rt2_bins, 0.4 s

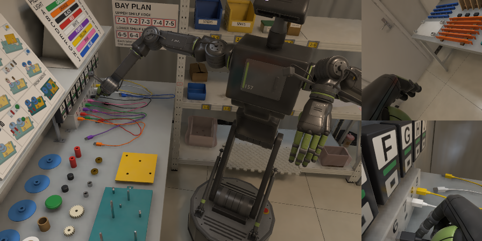R 151 -818 44, 16 -54 -83, -94 -35 4, 0, tips 13 39 123, 16 56 125, 6 44 71, -10 40 63, -21 39 57. L 460 178 372, 0 0 -100, -100 0 0, 96, tips 15 12 123, 21 -106 124, 4 -106 125, -13 -107 122, -28 -104 102. Base. Camera 1153 124 889, -73 -32 -60, -44 90 6

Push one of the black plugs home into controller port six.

0 138 121 129 128 128 128 254 129 137 123 130 118 121 128 128 125 128 128 126 128 128 126 127 129 128 128 128 128 0 128 128 128 128 128 128 128 128 128 128 128 128 128 128 128 128 128 128
